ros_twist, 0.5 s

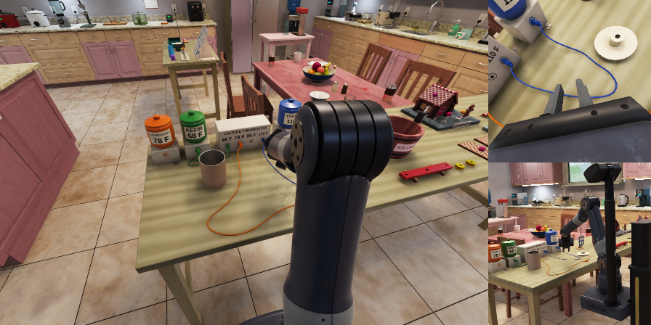R 579 -182 77, 47 -45 -76, -69 -72 0, 27. Base. Head -14 40. Camera 23 132 588, 74 -19 -64, -24 -97 0

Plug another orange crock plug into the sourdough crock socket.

twist: {linear: {x: -0.165, y: -0.021, z: -0.007}, angular: {x: 0.02, y: 0.01, z: -0.69}}
gripper: {position: 0.027}
cmd_vel: {linear: {x: 0.000, y: 0.000}, angular: {z: 0.000}}
head: {pan: 0.00, tilt: 0.00}
